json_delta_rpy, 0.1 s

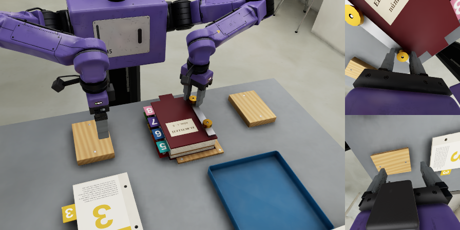R 470 -143 136, 0 0 -100, 100 -1 0, 94. L 391 178 83, 0 0 -100, -84 -54 0, 40. Base. Camera 1090 -183 726, -68 28 -68, 33 94 6

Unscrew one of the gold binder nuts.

{"left": {"position": {"x": 0.4, "y": 0.0, "z": 0.0}, "rotation": {"roll": 0.4, "pitch": 0.1, "yaw": -1.8}}}
